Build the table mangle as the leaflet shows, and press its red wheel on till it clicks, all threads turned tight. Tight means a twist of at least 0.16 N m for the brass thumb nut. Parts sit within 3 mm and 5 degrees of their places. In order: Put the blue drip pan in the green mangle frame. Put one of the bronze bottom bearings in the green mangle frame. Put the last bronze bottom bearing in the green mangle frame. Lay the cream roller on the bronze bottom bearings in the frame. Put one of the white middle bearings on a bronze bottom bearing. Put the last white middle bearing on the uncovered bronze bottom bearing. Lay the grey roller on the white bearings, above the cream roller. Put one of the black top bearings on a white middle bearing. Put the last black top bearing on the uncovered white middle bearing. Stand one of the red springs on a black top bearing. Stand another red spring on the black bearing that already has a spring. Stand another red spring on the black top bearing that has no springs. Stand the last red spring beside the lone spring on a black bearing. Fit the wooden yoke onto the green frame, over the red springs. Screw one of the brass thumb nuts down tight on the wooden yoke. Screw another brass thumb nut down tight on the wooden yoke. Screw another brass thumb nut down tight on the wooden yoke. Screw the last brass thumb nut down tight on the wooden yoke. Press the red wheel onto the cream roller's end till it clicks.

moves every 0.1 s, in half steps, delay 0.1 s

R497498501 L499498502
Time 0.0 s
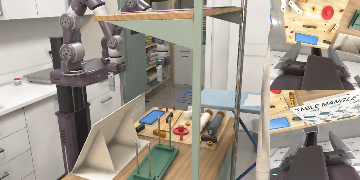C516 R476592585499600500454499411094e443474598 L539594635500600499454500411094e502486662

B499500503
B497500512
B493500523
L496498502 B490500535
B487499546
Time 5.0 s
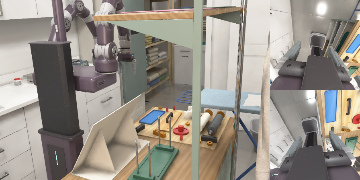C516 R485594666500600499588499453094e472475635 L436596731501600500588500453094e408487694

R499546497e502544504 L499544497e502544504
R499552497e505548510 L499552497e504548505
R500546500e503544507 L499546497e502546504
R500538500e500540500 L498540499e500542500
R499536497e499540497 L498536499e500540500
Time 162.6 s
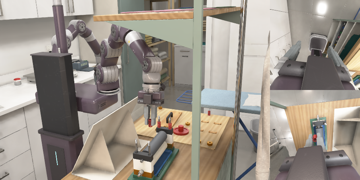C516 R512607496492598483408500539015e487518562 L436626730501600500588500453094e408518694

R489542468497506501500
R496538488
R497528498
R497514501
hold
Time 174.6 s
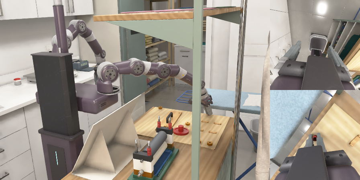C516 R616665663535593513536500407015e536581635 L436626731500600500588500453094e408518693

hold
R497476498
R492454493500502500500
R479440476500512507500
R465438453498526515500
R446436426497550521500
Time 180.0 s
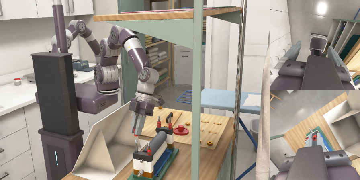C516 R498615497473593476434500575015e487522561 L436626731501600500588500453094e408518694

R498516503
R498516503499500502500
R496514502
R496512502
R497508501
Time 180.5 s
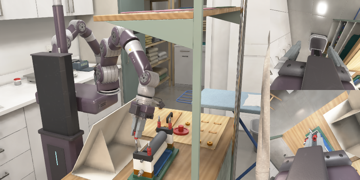C516 R498618497472593476434500575015e488523560 L436626731501600500588500453094e408518694

R499504502
hold
Re504496493
hold
hold
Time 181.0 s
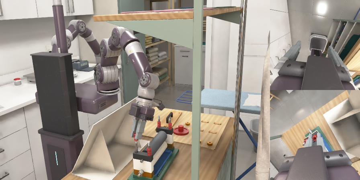C516 R498620497472593476434500575015e488524560 L436626731501600500588500453094e408518694

hold
R497506501
R497512501
R497512501
R499508502
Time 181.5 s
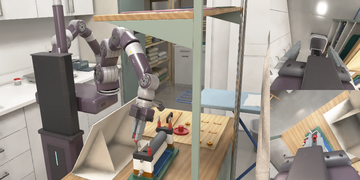C516 R498621497472593476434500575015e488524559 L436626731501600500588500453094e408518694

R498508499
R497506498
R499502502
R501500505
R501500503
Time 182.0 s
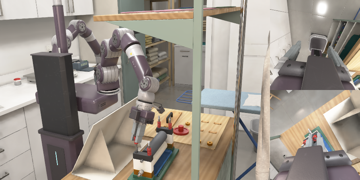C516 R498623497472593476434500575015e489526558 L436626731501600500588500453094e408518694

R501498498
R497496501
R493496503
R493502503
R497504501
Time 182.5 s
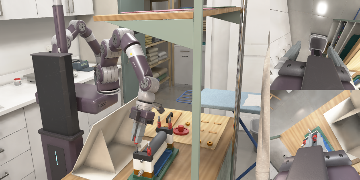C516 R498624497472593476434500575015e489525558 L436626731501600500588500453094e408518694

R500504500
hold
hold
hold
R497514501
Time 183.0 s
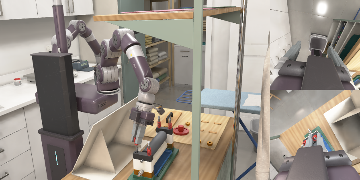C516 R498625497472593476434500575015e489526558 L436626731501600500588500453094e408518694

R497530501
R497534501
R497526501500500500500
R497518501
R497514501
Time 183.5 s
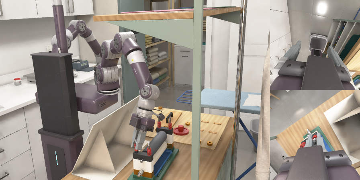C516 R498632497472593476434499575015e490530556 L436626731501600500588500453094e408518694

hold
R497502501500500500515
hold
hold
hold
R499496502
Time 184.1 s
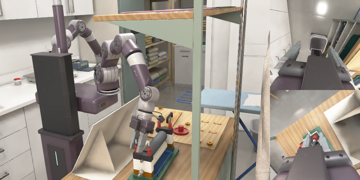C516 R497634497472593476434499575030e491531555 L436626731501600500588500453094e408518694

R499480502
R499460502
R499448502
R500444504
R502442513503490499500
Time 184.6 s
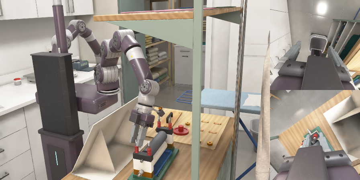C516 R498625497472593476434500575030e489527557 L436626731501600500588500453094e408518694

R509446528507476500500
R519452558514458499500
R527460586522444499500
R536470608526430499500
R543480619528420500500
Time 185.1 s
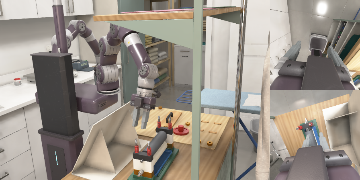C516 R502613511481596479412493547030e486516568 L436626731501600500588500453094e408518694

R544490625529416499500
R545496627527414498500
R543502626525414497500
R542508628525412497505
R543512626524410496500
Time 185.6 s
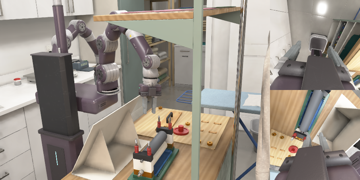C516 R514611544493599492405491469032e483507585 L436626731500600500588500453094e408518694

R545514627523408497500
R543518626523410497500
R542522625520410498500
R539524621519412500500
R538526623519410500500
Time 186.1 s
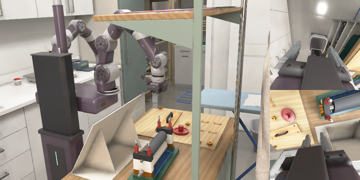C516 R526616578494600505460503409035e487506594 L436626731501600500588500453094e408518694

R538530623519412500500
R539532621518416501500
R539534617518418501500
R538538616516420500500
R536542615517426499500
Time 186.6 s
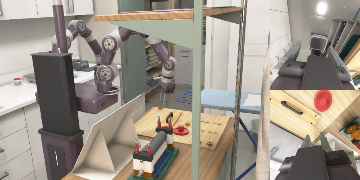C516 R537625609484598512536517408035e502512604 L436626731501600500588500453094e408518694

R537546613516428496500
R536550608517434494500
R534554599517440494500
R527552579515452495500
R520550556512464496500
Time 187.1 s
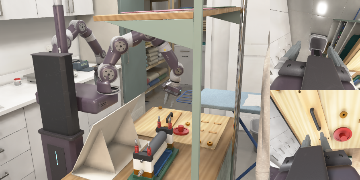C516 R547638637478597513582526449035e517526619 L436626731501600500588500453094e408518694

R511544532508478498500
R503536514505490499500
R500528504
R497520501
R497514501
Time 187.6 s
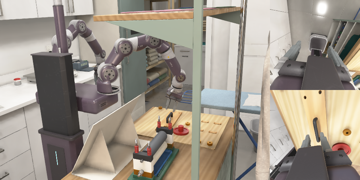C516 R549649643476596515588528462035e523536624 L436626731501600500588500453094e408518693

R497508501
R498504499
hold
Re506496501 Le500502500
hold
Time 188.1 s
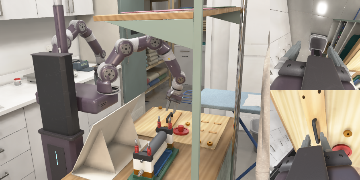C516 R549651644477596515588528462035e524538625 L436626731500600500588500453094e408518693

hold
hold
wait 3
R497498498
hold
hold
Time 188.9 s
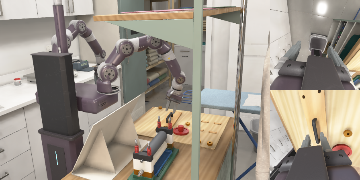C516 R549651643477596515588528462035e525538625 L436626731500600500588500453094e408518693

hold
R490508501500498500500
R485520502
R487528502
R493532500501500498500
R497526498
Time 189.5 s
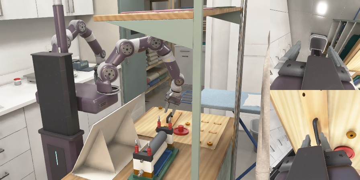C516 R547655644476596515589528463035e526540626 L436626731501600500588500453094e408518693

R498516499
R498508499
hold
hold
R497498501500500500464
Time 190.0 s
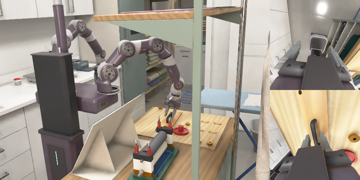C516 R547659644477596516589527463035e527544626 L436626731501600500588500453094e408518693

hold
hold
hold
hold
hold
R497478498
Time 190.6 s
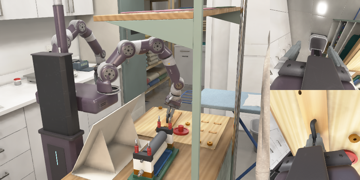C516 R547660644477596516589528463013e527544626 L436626731500600500588500453094e408518693

R499456495498504499500
R502438480496520500500
R505426461492540498500
R508416437489562498500
R510412417487578499500
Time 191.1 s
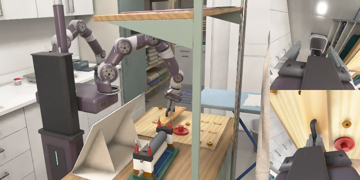C516 R548646638482597516579524444013e523534622 L436627731500600500588500453094e408518693

R511414408487586499500
R508416405488590497500
R505422405491590495500
R505424403492592493500
R502428399492590493500
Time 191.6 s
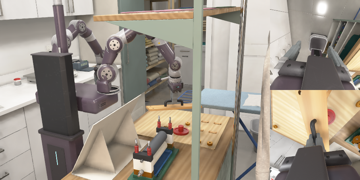C516 R551625614498599515513515402013e509516608 L436626731500600500588500453094e408518693

R500430395495590492500
R498434394496590491500
R498436391497590489500
R494440385498590487500
R493444379498590487500
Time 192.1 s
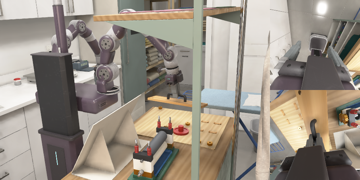C516 R552607586516599505435514425013e493506599 L436626731500600500588500453094e408518694

R491450375498590487500
R489458374499590486500
R488472372502590485500
R489486374504588489500
R489506393505576491500
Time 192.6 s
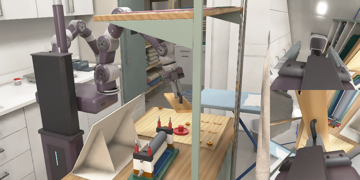C516 R550597553525596488403525498013e487503593 L436626731501600500588500453094e408518693

R492522416506560494500
R494534448505542499500
R497540475504524500500
R498536492
R497526498500504500500
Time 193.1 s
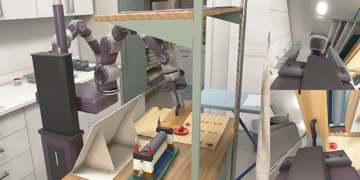C516 R549606537521596483412526539013e492509583 L436626731501600500588500453094e408518694

R497510501
hold
hold
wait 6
R481498493
R461498484
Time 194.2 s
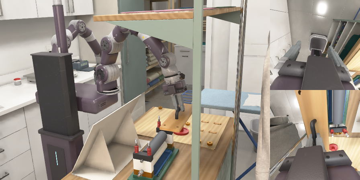C516 R549608537521596483412526540013e494510582 L436626731501600500588500453094e408518694

R445496474
R436498471
R432498469
R431498471
R432498469
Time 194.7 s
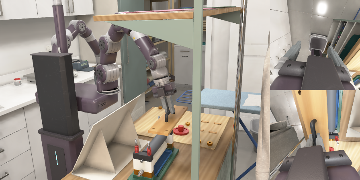C516 R535609531522596483412527539013e487508580 L436626731501600500588500453094e408518694

R436500471
R444500476
R457502481
R474508489500502500500
R488514497
